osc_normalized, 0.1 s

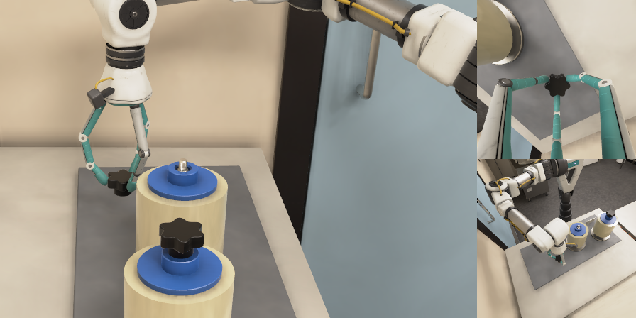R 581 -380 921, 1 0 -100, 46 -89 0, 43, tips 0 -26 198, 25 15 199, -25 16 199. Base. Camera 604 780 1524, -16 -89 -43, -99 15 7

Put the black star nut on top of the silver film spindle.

[-0.025, 0.051, 0.135, 0.001, -0.002, 0.050, 0.67, 0.000, 0.000, 0.000, 0.000, 0.000, 0.000, 0.000, 0.000, 0.000, 0.000, 0.000, 0.000]
